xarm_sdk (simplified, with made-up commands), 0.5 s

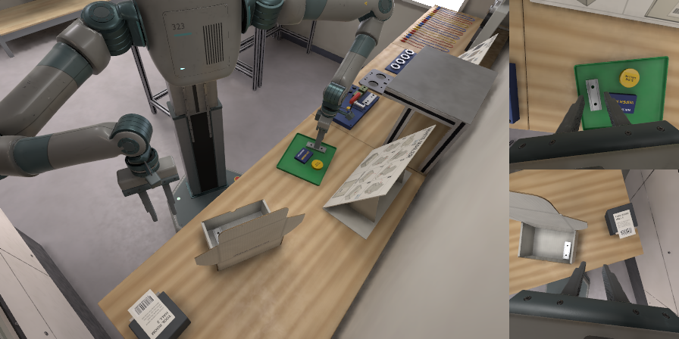R 516 -248 271, 17 0 -98, 1 -100 0, 40. L 287 448 53, 0 0 -100, 66 -75 0, 48. Base. Camera 943 -199 954, -54 28 -79, 40 91 4
right.set_servo_cartesian([515.6, -248.0, 271.0, 179.9, -10.0, 0.3])
right.set_gripper_position(268)
left.set_servo_cartesian([287.3, 447.7, 52.9, -179.9, 0.2, 41.2])
left.set_gripper_position(316)
base.move(0.0, 0.0, 0.0)

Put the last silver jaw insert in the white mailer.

right.set_servo_cartesian([515.8, -247.7, 270.9, 180.0, -10.0, 0.3])
left.set_servo_cartesian([290.1, 450.1, 19.2, -180.0, 0.2, 40.9])
base.move(0.0, -0.2, 0.0)
